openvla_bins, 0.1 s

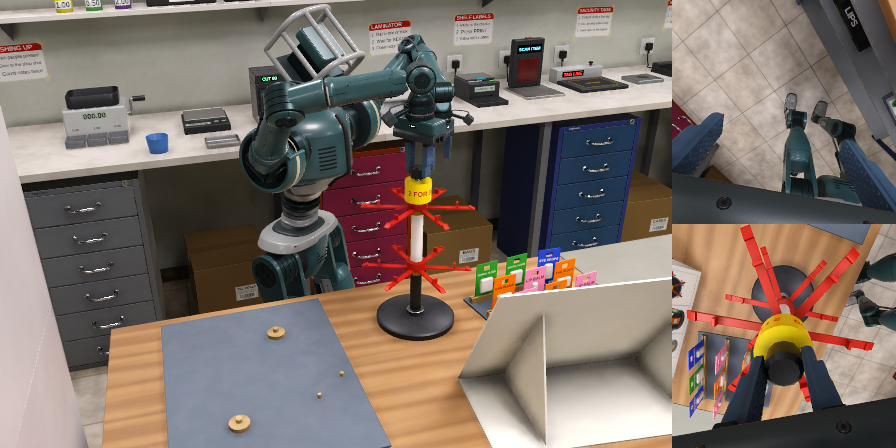R 186 -123 1452, 3 90 43, -72 -27 63, 33. L 317 -197 1970, 3 91 42, -53 37 -76, 110. Base. Camera 907, -3 -91 -42

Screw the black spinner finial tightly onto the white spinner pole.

128 128 128 129 165 146 0 128 128 128 128 128 128 255 128 128 128
